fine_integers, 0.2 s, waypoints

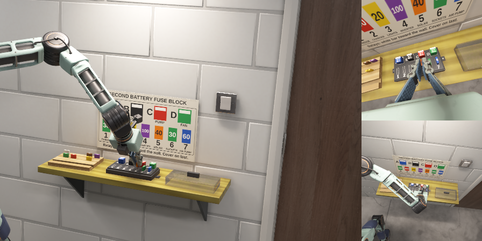R 271 -580 801, 68 -15 -71, -22 -98 0, 5. Base. Camera -1355 -839 1355, 97 6 -23, 8 -100 6
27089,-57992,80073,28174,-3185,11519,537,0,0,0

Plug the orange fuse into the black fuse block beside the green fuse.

26991,-58007,79714,28174,-3190,11516,2,-3,10,3
